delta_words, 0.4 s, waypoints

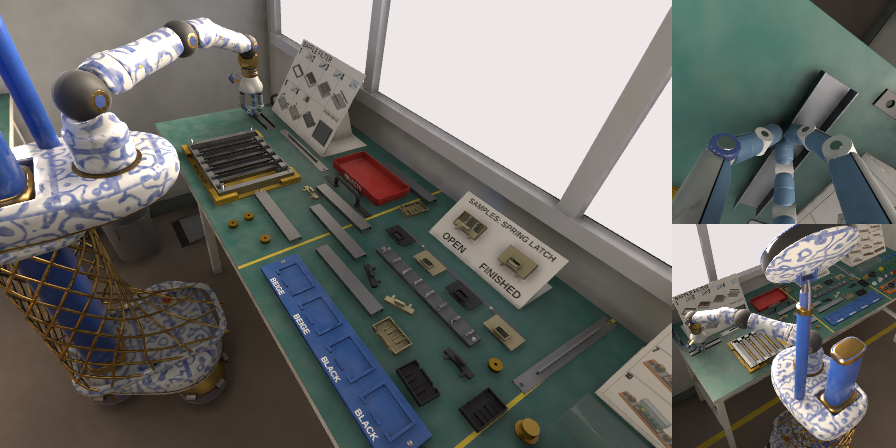R -290 665 1420, 1 100 1, 84 -1 55, 3, tips 0 -11 147, 8 4 148, -7 4 148. Base. Camera 677, 4 66 75, 100 -6 0

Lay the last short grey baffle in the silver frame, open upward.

R down 3 tipaway 0 open 12t500522488i476486481m524486481 B500500500
